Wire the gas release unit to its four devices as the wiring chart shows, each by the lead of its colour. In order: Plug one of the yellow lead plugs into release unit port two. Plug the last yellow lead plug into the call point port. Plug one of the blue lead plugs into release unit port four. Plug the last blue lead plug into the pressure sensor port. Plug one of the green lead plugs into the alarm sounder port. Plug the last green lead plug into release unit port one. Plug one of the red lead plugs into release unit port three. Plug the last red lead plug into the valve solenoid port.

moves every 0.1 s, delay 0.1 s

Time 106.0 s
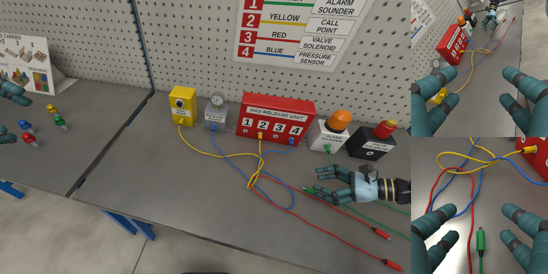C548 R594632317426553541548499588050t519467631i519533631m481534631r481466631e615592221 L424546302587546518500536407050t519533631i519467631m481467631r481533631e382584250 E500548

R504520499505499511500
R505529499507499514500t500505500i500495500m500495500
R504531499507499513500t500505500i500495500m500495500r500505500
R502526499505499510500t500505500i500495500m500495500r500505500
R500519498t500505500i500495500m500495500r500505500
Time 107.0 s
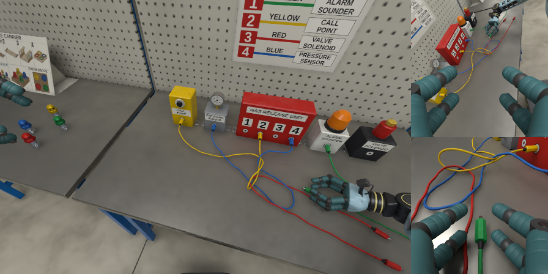C548 R595643317417535543546501589025t519480631i519521631m481522631r481477631e609601227 L424546302587546518500536407050t519533631i519467631m481467631r481533631e382584251 E500548

Rt500505500i500495500m500495500r500505500
Rt500505500i500495500m500495500r500505500
Rt500505500i500495500m500495500r500506500
Rt500505500i500495500m500495500r500501500
Rt500505500i500495500m500495500
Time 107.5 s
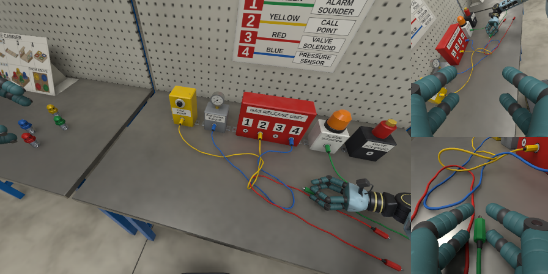C548 R595643317417535543546501589010t519488631i519514631m481514631r481480632e609600228 L424546302587546518500536407050t519533631i519467631m481467631r481533631e382584251 E500548

Rt500505500i500495500m500494500
Rt500505500i500495500m500494500
Rt500505500i500495500m500494500
Rt500505500i500495500m500499500
Rt500506500i500494500
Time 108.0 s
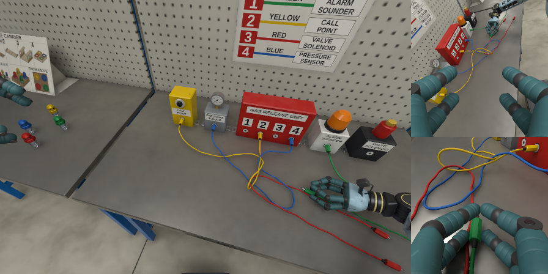C548 R595643317417535543546501589000t519494631i519508631m481509632r481480632e609600227 L424546302587546518500536407050t519533631i519467631m481467631r481533631e382584250 E500548

Ri500493499
Ri500492499m500500499
Rt500508496i500488495m500489496r500510497
Rt500516491i500477487m500478489r500522492
Rt500523485i500467477m500468480r500533484
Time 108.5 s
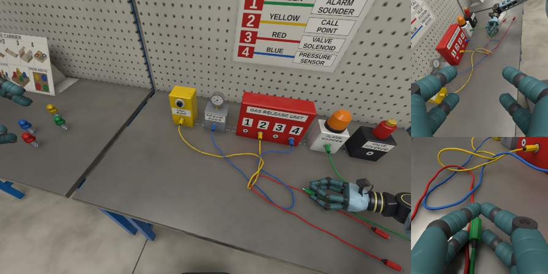C548 R595643317417535543546501589000t519496633i519508634m481509631r481480631e609601227 L424546302587546518500536407050t519533631i519467631m481467631r481533631e382584250 E500548

Rt500525483i500464473m500466477r500537480
Rm500467477r500536480
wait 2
R500493500500502499500
R499485501500504498500t500523485
R494473504498508496500
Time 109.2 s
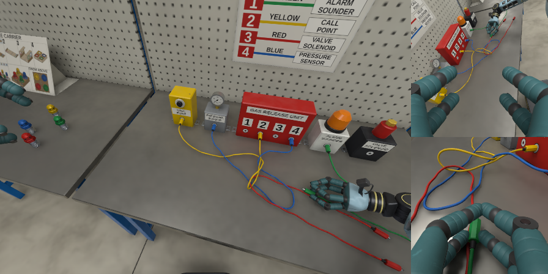C548 R595643317418536544547501588000t519498631i519507633m481505631r481480631e609600227 L424546302587546518500536407050t519533631i519467631m481467631r481533631e382584250 E500548

R488465508496513494500
R479466514493517492500e509482474
R471472520491519491500
R466480524490520491500
R464485526490521491500
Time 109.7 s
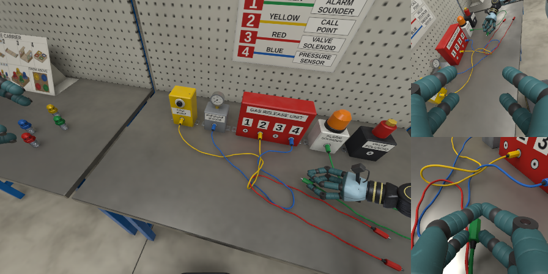C548 R588631323434550556566503576000t519498631i519507633m481505631r481481631e613593218 L424545302587546518500536407050t519533631i519467631m481467631r481533631e382584251 E500548

R462488527490521491500
R461489527491521491500
R459490527492522492500
R459491528495523493500e506498540
R459493528498525494500
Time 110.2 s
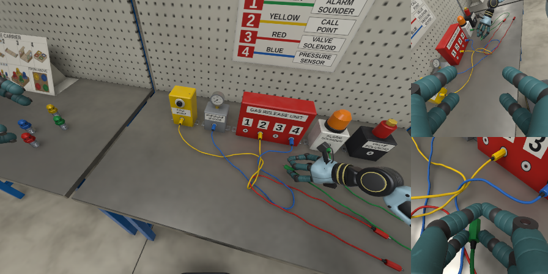C549 R573629334458566563584502553000t519498631i519507633m481505631r481481631e621582228 L424545302587546518500536407050t519533631i519467631m481467631r481533631e382584250 E500548

R460494530501526495500
R460495530504526496500
R460496530507526498500
R461498528509526499500
R462501526511525500500
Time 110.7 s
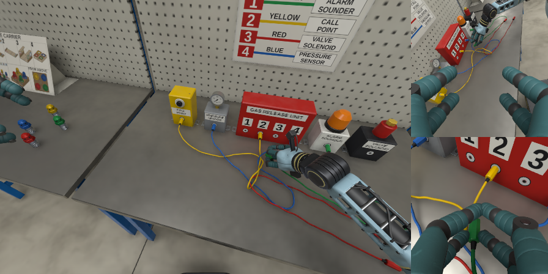C549 R558628346485564575597497522000t519498631i519507633m481505631r481481631e605605240 L424545302587546518500536407050t519533631i519467631m481467631r481533631e382584250 E500548

R464503523513524500500
R465504522514523501500e434534512
R466505521515523501500e434526511
R467506521515522501500
R470508521515519500500
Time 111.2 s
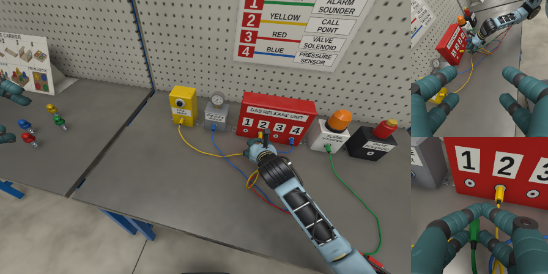C549 R546630356510550586599498490000t519498631i519507633m481505631r481481631e580619245 L424546302587546518500536407050t519533631i519467631m481467631r481533631e382584250 E500548

R475511521514516500500
R483513518512511499500
R490513514509506499500
R496510509
R499506504
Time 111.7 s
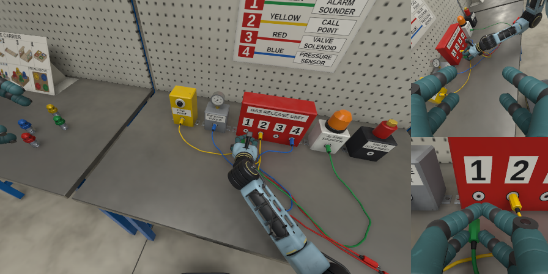C549 R540634363523537590597500475000t519498631i519507633m481505631r481481631e566621248 L424546302587546518500536407050t519533631i519467631m481467631r481533631e382584250 E500548

hold
hold
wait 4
R502500499
hold
hold
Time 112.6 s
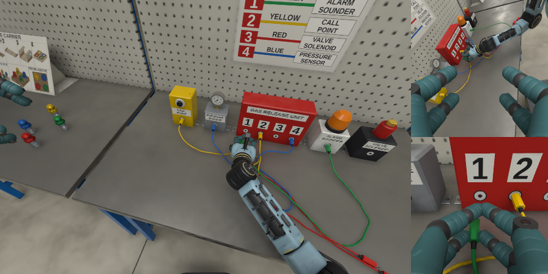C549 R540635364524536590597500475000t519498631i519507633m481505631r481481631e566621248 L424546302587546518500536407050t519533631i519467631m481467631r481533631e382584250 E500548

hold
R502499500
R504499506498501501500
R508498514496501501500
R511498520495501502500
R512498523494501502500
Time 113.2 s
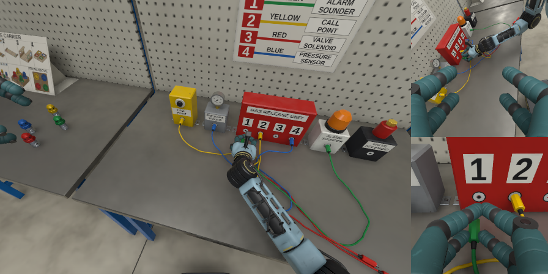C549 R541635366524538589597500474000t519498631i519507633m481505631r481481631e565620251 L424546302587546518500536407050t519533631i519467631m481467631r481533631e382584250 E500548

R510499522
R508498520
R507499518
R506500517
R506500516
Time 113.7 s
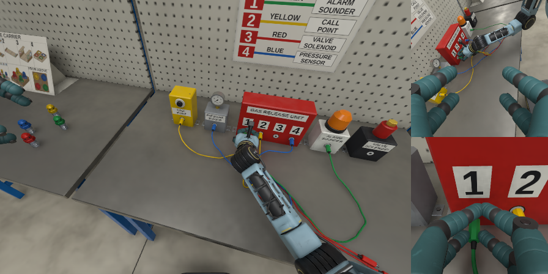C549 R544634374524543587596500473000t519498631i519507633m481505631r481481631e564618257 L424546302587546518500536407050t519533631i519467631m481467631r481533631e382584250 E500548

R506500515
hold
R504501510
R504501509502500500500
R504501509504500499500
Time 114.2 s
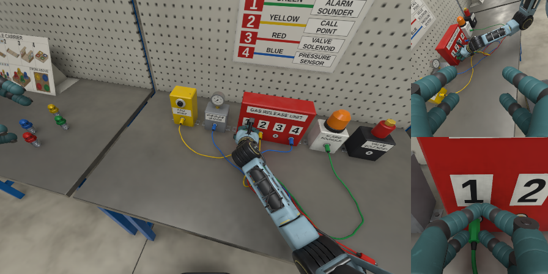C548 R545634378524543587596500474000t519498631i519507632m481505631r481481631e564617262 L424545302587546518500537407050t519533631i519467631m481467631r481533631e382584252 E500548

R504501509506500498500
R504500509507500498500
hold
R504500509
hold
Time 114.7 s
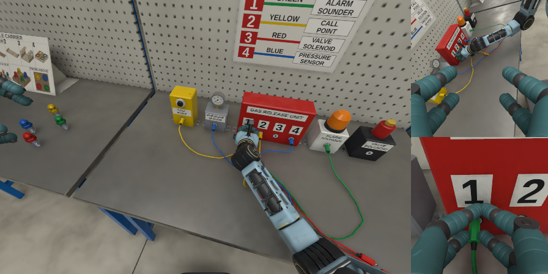C548 R545634378525537589596500473000t519498631i519507632m481505631r481481631e564618260 L424545302587546518500537407050t519533631i519467631m481467631r481533631e382584252 E500548

hold
hold
R501502499
R501501497
R501501496
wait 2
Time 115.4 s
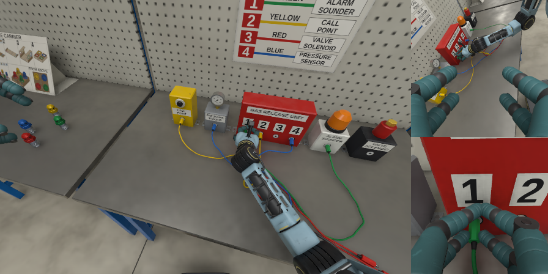C549 R545634376524537590596500474000t519498631i519507632m481505631r481481631e564618258 L424546302587546518500536407050t519533631i519467631m481467631r481533631e382584250 E500548

hold
hold
hold
R501500499t500519488i500469479m500472481r500532484
Rt500500496i500490492m500492493r500515494
R501499499t500482500i500516499m500518500r500494500
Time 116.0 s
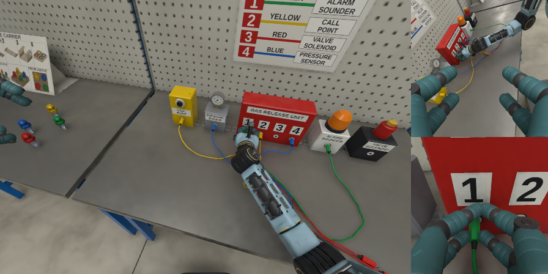C549 R545634376525536590596500473000t519498631i519507632m481506631r481481631e564618257 L424546302587546518500536407050t519533631i519467631m481467631r481533631e382584250 E500548

R501497498t500471500i500526499m500527500r500486500
R501492494499499500500i500526501m500529500r500483500
R501485490497498501500t500483500m500519500
R506475483493496501500m500508500r500494500
R513466475489494502500m500501500r500499500e524499493
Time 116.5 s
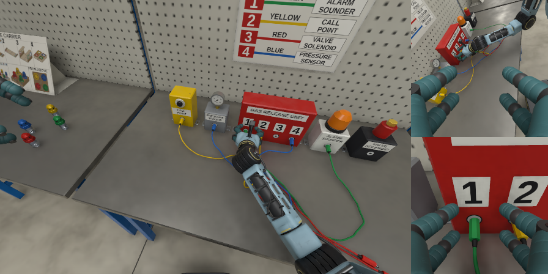C549 R545631374523539589597500475048t519468631i519532631m481534631r481466631e565619256 L424546302587546518500536407050t519533631i519467631m481467631r481533631e382584250 E500548

R525464466485491502500e536497491
R537465461482488502500e547494489
R546470458481487502500e552490487
R551473457481486502500
R553475456483485501500
